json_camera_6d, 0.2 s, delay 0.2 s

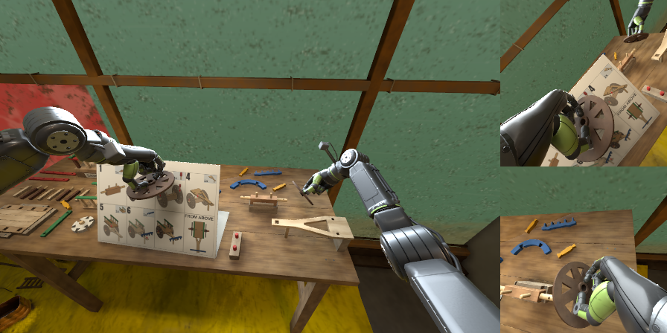R 210 106 715, -69 71 15, 18 -4 98, 10, tips 18 29 107, 18 63 108, 6 45 62, -10 43 56, -22 42 51. L -269 47 490, 0 81 59, -42 53 -74, 10, tips 17 -29 107, 18 -63 108, 6 -44 63, -10 -42 56, -22 -42 50. Base. Camera 581, 0 -81 -58
{"right": {"position": [0.210, 0.106, 0.715], "rotation": [-0.702, -0.705, 0.100, 0.176, -0.036, 0.984], "gripper": 0.010, "thumb": [0.018, 0.029, 0.107], "index": [0.018, 0.063, 0.108], "middle": [0.006, 0.045, 0.062], "ring": [-0.010, 0.043, 0.056], "little": [-0.022, 0.042, 0.051]}, "left": {"position": [-0.269, 0.047, 0.490], "rotation": [0.908, 0.245, -0.341, -0.420, 0.532, -0.735], "gripper": 0.010, "thumb": [0.017, -0.029, 0.107], "index": [0.018, -0.063, 0.108], "middle": [0.006, -0.044, 0.063], "ring": [-0.010, -0.042, 0.056], "little": [-0.022, -0.042, 0.050]}, "base": [0.000, 0.000, 0.000]}

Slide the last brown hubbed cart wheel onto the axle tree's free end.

{"right": {"position": [0.196, 0.112, 0.707], "rotation": [-0.493, -0.835, 0.243, 0.192, 0.168, 0.967], "gripper": 0.000, "thumb": [0.018, 0.041, 0.102], "index": [0.020, 0.052, 0.102], "middle": [0.006, 0.045, 0.062], "ring": [-0.011, 0.043, 0.055], "little": [-0.022, 0.042, 0.051]}, "left": {"position": [-0.269, 0.047, 0.490], "rotation": [0.908, 0.245, -0.341, -0.420, 0.532, -0.735], "gripper": 0.000, "thumb": [0.018, -0.041, 0.101], "index": [0.020, -0.050, 0.101], "middle": [0.006, -0.045, 0.063], "ring": [-0.010, -0.043, 0.056], "little": [-0.022, -0.042, 0.050]}, "base": [0.000, 0.000, 0.000]}
